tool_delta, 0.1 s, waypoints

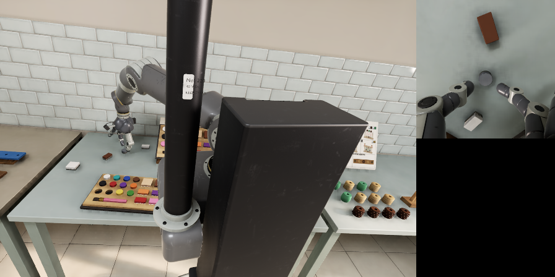R -388 641 1004, -4 100 4, -70 -5 71, 39, tips 0 -32 176, 30 123 159, 0 30 178, -30 124 157. Base. Camera 689, 5 48 88, 99 -11 0

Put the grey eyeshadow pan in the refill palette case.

R500500500499500500499t500500500i500502498m500500500r500499501 B500500500
